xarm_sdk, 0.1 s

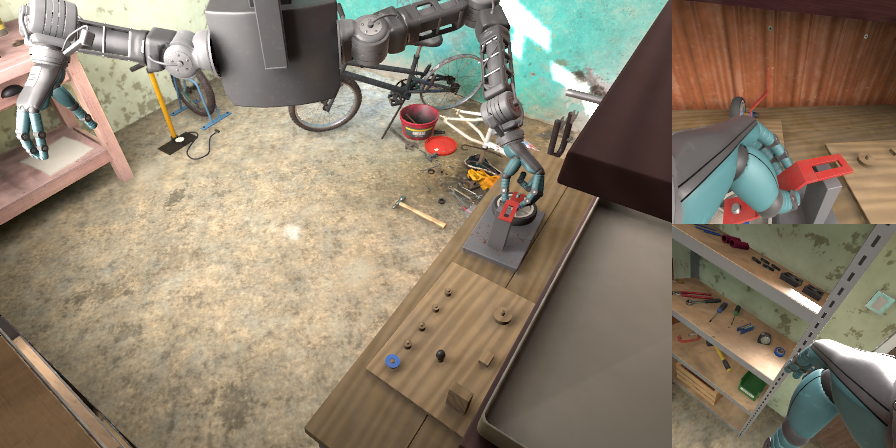R 454 -396 403, 9 12 -99, 85 -53 1, 96, tips 15 -12 123, 21 106 124, 4 106 125, -13 107 122. L 445 557 134, 49 -34 -80, -57 -82 0, 25, tips 16 -26 124, 23 -66 125, 6 -66 125, -10 -43 56. Base. Camera 1237 128 882, -71 -1 -70, 5 100 -6
right.set_servo_cartesian([454.1, -395.7, 402.9, 179.2, -8.4, 57.8])
right.set_gripper_position(850)
right.move_thumb(14.9, -12.0, 123.1)
right.move_index(21.1, 105.6, 124.2)
right.move_middle(3.9, 106.3, 125.3)
right.move_ring(-12.5, 106.7, 121.6)
left.set_servo_cartesian([445.4, 557.0, 134.2, -179.9, -36.5, -34.5])
left.set_gripper_position(222)
left.move_thumb(15.7, -25.6, 124.3)
left.move_index(23.4, -65.8, 125.1)
left.move_middle(6.4, -65.7, 125.1)
left.move_ring(-9.9, -42.7, 55.9)
base.move(0.0, 0.0, 0.0)

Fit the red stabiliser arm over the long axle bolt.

right.set_servo_cartesian([453.9, -395.7, 402.8, 179.2, -8.4, 57.8])
left.set_servo_cartesian([445.4, 557.0, 131.2, -179.9, -36.5, -34.5])
left.set_gripper_position(93)
left.move_thumb(16.2, -40.0, 120.6)
left.move_index(22.8, -59.3, 123.6)
left.move_middle(6.0, -57.9, 122.3)
base.move(0.0, 0.1, 0.0)
